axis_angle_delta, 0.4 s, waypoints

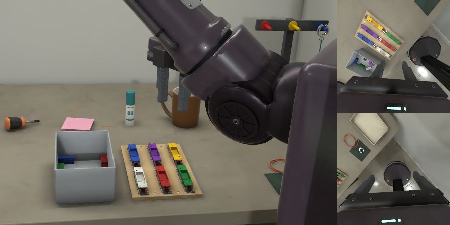R 443 30 264, 0 0 -100, 0 -100 0, 110. L 320 471 213, 0 -1 -100, -31 -95 1, 48. Camera -546 25 588, 82 43 -38, 48 -87 6

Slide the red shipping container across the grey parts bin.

right position: 0.0 0.0 0.0; rotation: 0.88 -0.47 -0.07 0.1
left position: 1.2 14.0 -6.3; rotation: 0.01 0.00 -1.00 24.8; gripper: 0.0
